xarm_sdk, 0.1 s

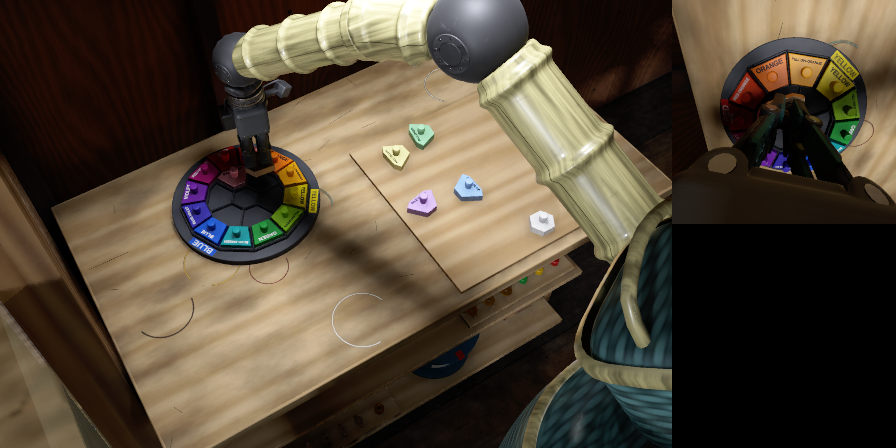R 894 -57 98, -1 0 -100, -93 35 0, 9. Base. Camera 37 392 1188, 47 -34 -81, -63 -78 -4
arm.set_servo_cartesian([893.5, -57.0, 98.0, 179.7, -0.1, -110.8])
arm.set_gripper_position(72)
base.move(0.0, 0.0, 0.0)

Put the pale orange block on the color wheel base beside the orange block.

arm.set_servo_cartesian([893.1, -58.4, 97.7, 179.7, -0.2, -110.7])
arm.set_gripper_position(0)
base.move(-0.1, 0.0, 0.0)
